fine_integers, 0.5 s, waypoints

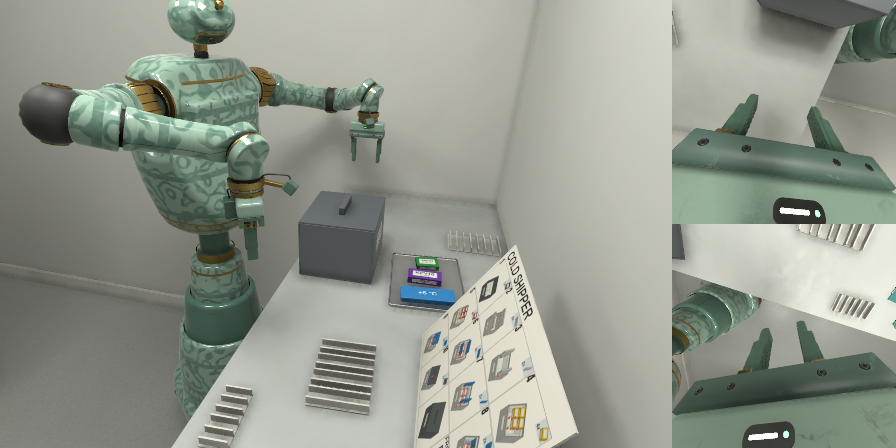R 399 -329 1091, 0 0 -100, 66 -75 0, 36. L 399 327 1109, -1 -1 -100, -98 -19 1, 70. Base. Camera 848 -916 1498, -37 82 -44, 91 41 2
39897,-32880,109124,29351,11094,-39,3563,39863,32686,110899,24179,-19889,31,6955,0,0,0

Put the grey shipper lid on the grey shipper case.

39946,-32945,109096,29349,11094,-43,3563,39845,32973,110900,24207,-19889,-25,6955,1,-2,3
